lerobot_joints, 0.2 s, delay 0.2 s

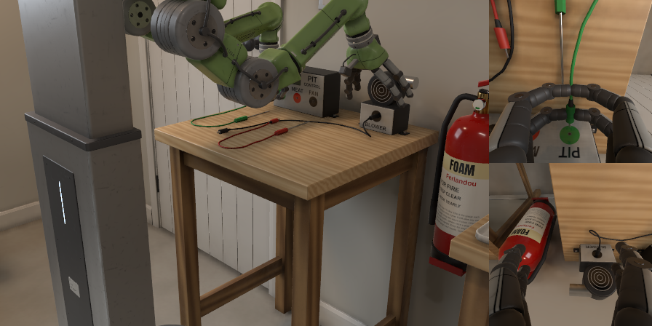R joints 6 -23 61 85 141 116 44, 538 -249 141, 47 -5 -88, 1 100 -6, 126, tips 18 -74 147, 18 74 147, -18 74 147, -18 -74 147. L joints -2 17 37 47 45 -126 -43, 594 183 34, 0 0 -100, -1 100 0, 0, tips 19 5 129, 18 -5 129, -18 -10 128, -18 11 128. Torso joints 757. Base. Camera -568 -978 454, 63 69 -36, 74 -68 -1
{"right_j1.pos": 6.4, "right_j2.pos": -23.4, "right_j3.pos": 61.0, "right_j4.pos": 85.4, "right_j5.pos": 141.1, "right_j6.pos": 116.4, "right_j7.pos": 44.2, "right_grip.pos": 100, "right_thumb_x.pos": 18.3, "right_thumb_y.pos": -74.0, "right_thumb_z.pos": 146.8, "right_index_x.pos": 18.4, "right_index_y.pos": 74.4, "right_index_z.pos": 146.7, "right_middle_x.pos": -18.4, "right_middle_y.pos": 74.0, "right_middle_z.pos": 146.6, "right_ring_x.pos": -18.4, "right_ring_y.pos": -74.1, "right_ring_z.pos": 146.8, "left_j1.pos": -1.5, "left_j2.pos": 17.0, "left_j3.pos": 37.1, "left_j4.pos": 46.9, "left_j5.pos": 44.6, "left_j6.pos": -126.1, "left_j7.pos": -43.3, "left_grip.pos": 0, "left_thumb_x.pos": 19.0, "left_thumb_y.pos": 5.3, "left_thumb_z.pos": 128.8, "left_index_x.pos": 18.4, "left_index_y.pos": -5.2, "left_index_z.pos": 128.9, "left_middle_x.pos": -18.4, "left_middle_y.pos": -10.4, "left_middle_z.pos": 127.6, "left_ring_x.pos": -18.4, "left_ring_y.pos": 10.9, "left_ring_z.pos": 127.7, "t1.pos": 757.0, "forward.pos": 0.0, "left.pos": 0.0, "turn_left.pos": 0.0}

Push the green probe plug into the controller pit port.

{"right_j1.pos": 6.4, "right_j2.pos": -23.4, "right_j3.pos": 61.0, "right_j4.pos": 85.4, "right_j5.pos": 141.1, "right_j6.pos": 116.4, "right_j7.pos": 44.2, "right_grip.pos": 100, "right_thumb_x.pos": 18.4, "right_thumb_y.pos": -73.9, "right_thumb_z.pos": 146.9, "right_index_x.pos": 18.4, "right_index_y.pos": 74.3, "right_index_z.pos": 146.8, "right_middle_x.pos": -18.4, "right_middle_y.pos": 73.9, "right_middle_z.pos": 146.7, "right_ring_x.pos": -18.4, "right_ring_y.pos": -73.5, "right_ring_z.pos": 147.0, "left_j1.pos": -1.5, "left_j2.pos": 22.4, "left_j3.pos": 33.5, "left_j4.pos": 43.4, "left_j5.pos": 42.8, "left_j6.pos": -123.2, "left_j7.pos": -44.9, "left_grip.pos": 0, "left_thumb_x.pos": 18.4, "left_thumb_y.pos": -16.2, "left_thumb_z.pos": 109.1, "left_index_x.pos": 18.4, "left_index_y.pos": 27.7, "left_index_z.pos": 97.0, "left_middle_x.pos": -18.4, "left_middle_y.pos": 21.5, "left_middle_z.pos": 100.2, "left_ring_x.pos": -18.4, "left_ring_y.pos": -21.2, "left_ring_z.pos": 100.2, "t1.pos": 757.0, "forward.pos": 0.0, "left.pos": 0.1, "turn_left.pos": 0.0}
